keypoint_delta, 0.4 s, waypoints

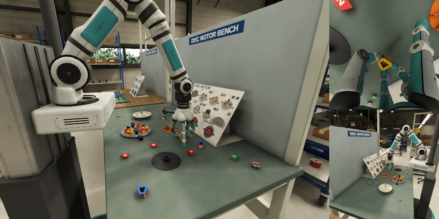R 87 342 686, 0 100 0, 97 0 25, 31, tips 0 -23 146, 99 -32 140, 14 20 146, -14 19 146, -99 -32 141. Base. Camera 389, 0 28 96, 100 1 0

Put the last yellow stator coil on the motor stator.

R405483547526499485471500515t500512494i502500499m494490495r506492496l498499499 B500500500
